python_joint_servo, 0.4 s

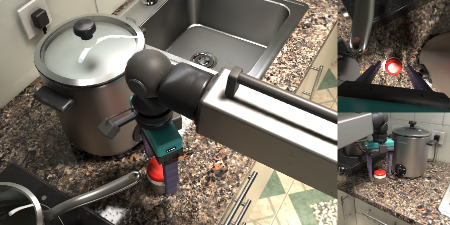R joints -48 96 253 1 -95 125, 568 596 54, 1 1 -100, 98 22 1, 92. Torso joints 639. Camera 144 633 728, 64 -10 -76, -21 -98 -6
arm.servo_j([-0.833, 1.676, 0.253, 0.015, -1.652, 2.187])
arm.gripper.move(0.092)
torso.move(0.639)

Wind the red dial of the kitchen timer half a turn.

arm.servo_j([-0.833, 1.755, 0.199, 0.013, -1.534, 2.188])
arm.gripper.move(0.105)
